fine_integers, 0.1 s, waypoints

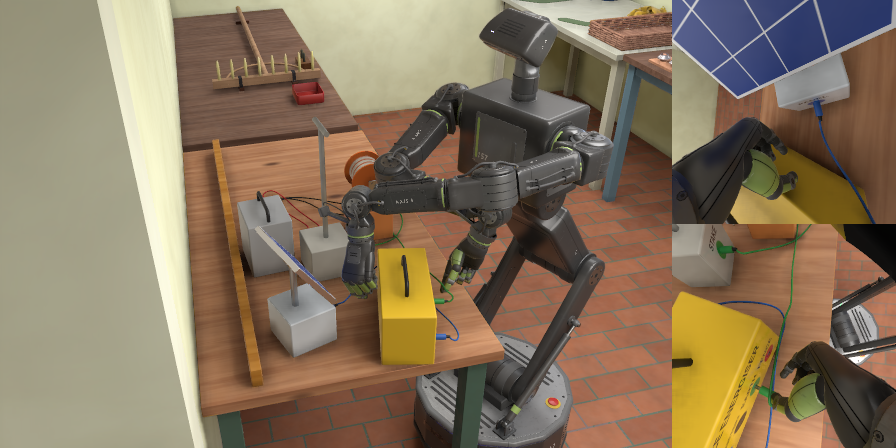R 377 106 891, 72 19 -66, -42 -64 -64, 13, tips 16 28 124, 16 68 125, 6 43 74, -10 40 66, -21 39 59. L 560 28 936, -47 2 -88, -83 -36 44, 17, tips 14 -24 124, 15 -68 125, 6 -44 75, -10 -40 66, -21 -39 60. Base. Camera 1345 998 1891, -50 -69 -53, -80 60 -3
37689,10621,89136,-23040,9362,-8947,1301,1603,2765,12374,1561,6814,12505,597,4318,7369,-978,3992,6571,-2148,3939,5909,56038,2822,93568,23180,-16009,-5976,1689,1450,-2409,12401,1478,-6812,12505,624,-4383,7455,-997,-4016,6620,-2136,-3929,5960,0,0,0

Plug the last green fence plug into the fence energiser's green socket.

38424,12219,88174,-22929,9876,-8841,0,1607,3487,12169,1620,5914,12295,594,4324,7281,-982,3983,6568,-2079,3964,5840,56011,2831,93567,23200,-15937,-6020,1691,1395,-2358,12393,1456,-6843,12504,614,-4296,7446,-1004,-4022,6681,-2061,-3930,5824,24,63,1
